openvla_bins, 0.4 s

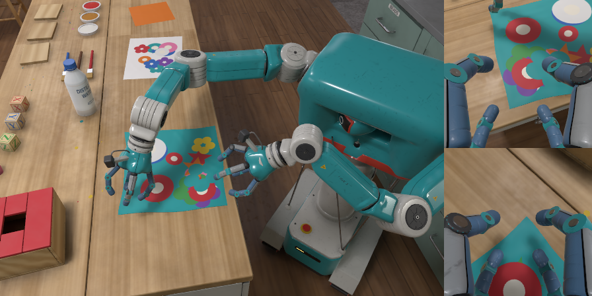R -235 112 883, -33 89 33, -21 -40 89, 55, tips 0 -34 123, 34 0 123, 0 34 123, -34 0 123. L 14 66 881, -80 35 49, -31 -94 16, 72, tips 0 43 123, 43 0 123, 0 -43 123, -43 0 123. Camera 799, 0 -67 -74

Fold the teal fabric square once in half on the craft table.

120 133 132 128 131 130 112 128 128 128 128 128 128 128 128 128 128 128 128 101 135 145 145 125 113 146 128 128 128 128 128 128 128 128 128 128 128 128
